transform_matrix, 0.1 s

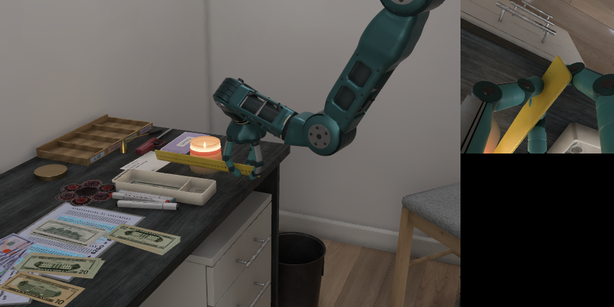R 483 -184 36, 1 -8 -100, 8 99 -8, 15, tips 0 -1 149, 20 11 152, -21 12 153. Camera -84 1149 644, 39 -85 -36, -91 -41 -2
matrix: -0.997 0.079 0.008 0.483 0.078 0.993 -0.084 -0.184 -0.015 -0.083 -0.996 0.036; gripper: 0.015; thumb: 0.000 -0.001 0.149; index: 0.020 0.011 0.152; middle: -0.021 0.012 0.153

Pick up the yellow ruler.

matrix: -0.997 0.083 0.010 0.481 0.082 0.993 -0.087 -0.214 -0.018 -0.086 -0.996 0.036; gripper: 0.017; thumb: 0.000 0.018 0.135; index: 0.013 0.008 0.149; middle: -0.015 0.008 0.150
